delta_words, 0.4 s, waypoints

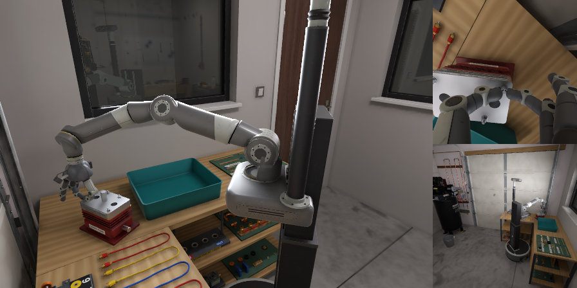R -571 598 916, 0 100 0, -91 1 40, 6, tips 0 -17 158, 30 95 176, 0 12 160, -30 98 175. Base. Camera 753, 0 35 94, 100 0 0

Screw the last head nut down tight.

R right 0 cw 46 close 6t500505497i500499500m500490495r500499500 B500500500
